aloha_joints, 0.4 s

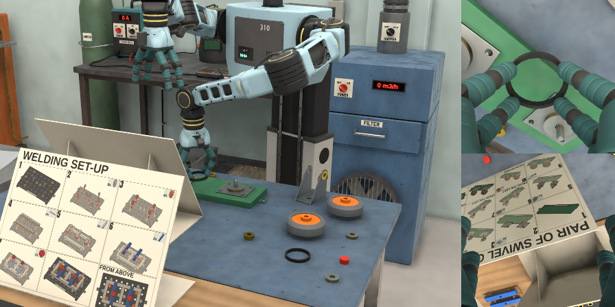R joints 101 -19 -62 24 -108 109 133, 549 55 1184, 0 0 -100, 0 100 0, 112, tips 19 -66 131, 19 66 131, -19 66 131, -19 -66 131. L joints 81 18 -107 99 -98 72 53, 381 11 888, -7 0 -100, 86 -51 -6, 33, tips 19 24 131, 19 -26 131, -19 -26 131, -19 23 131. Torso joints 769. Base. Camera 1463 1202 1495, -68 -66 -33, -70 71 1
[1.421, 0.306, -1.871, 1.722, -1.708, 1.264, 0.920, 0.30, 0.019, 0.024, 0.131, 0.019, -0.026, 0.131, -0.019, -0.026, 0.131, -0.019, 0.023, 0.131, 1.756, -0.337, -1.090, 0.419, -1.890, 1.900, 2.315, 1.00, 0.019, -0.066, 0.131, 0.019, 0.066, 0.131, -0.019, 0.066, 0.131, -0.019, -0.066, 0.131, 0.769, 0.000, 0.000, 0.000]

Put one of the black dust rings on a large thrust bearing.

[1.391, -0.038, -1.849, 1.526, -1.746, 1.296, 0.925, 0.17, 0.019, 0.010, 0.127, 0.019, -0.004, 0.124, -0.019, -0.004, 0.124, -0.019, 0.002, 0.124, 1.758, -0.340, -1.090, 0.412, -1.891, 1.898, 2.313, 1.00, 0.019, -0.066, 0.131, 0.019, 0.066, 0.131, -0.019, 0.066, 0.131, -0.019, -0.066, 0.131, 0.769, 0.000, 0.000, 0.000]
